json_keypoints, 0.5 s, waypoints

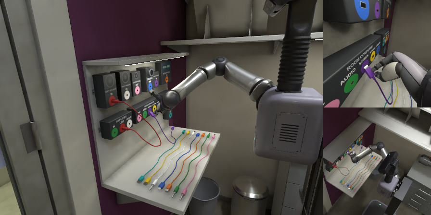R 593 -161 214, 73 -2 -68, 0 -100 2, 0, tips -1 37 101, 14 41 105, 5 38 53, -8 36 47. Base. Camera 143 675 534, 42 -86 -30, -90 -43 -4
{"arm": {"points": [505.7, -158.7, 295.6, 593.5, -150.8, 213.5, 593.4, -170.8, 214.0], "thumb": [-0.6, 37.2, 100.5], "index": [14.3, 40.9, 104.8], "middle": [5.2, 37.8, 52.8], "ring": [-8.2, 35.7, 47.2]}, "base": [0.0, 0.0, 0.000]}

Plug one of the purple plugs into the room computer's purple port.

{"arm": {"points": [504.9, -159.0, 297.2, 593.5, -141.3, 215.9, 593.7, -179.8, 216.8], "thumb": [14.6, 16.3, 104.3], "index": [12.7, 60.8, 105.1], "middle": [5.2, 36.6, 62.1], "ring": [-8.2, 34.2, 55.4]}, "base": [0.1, 0.1, 0.000]}
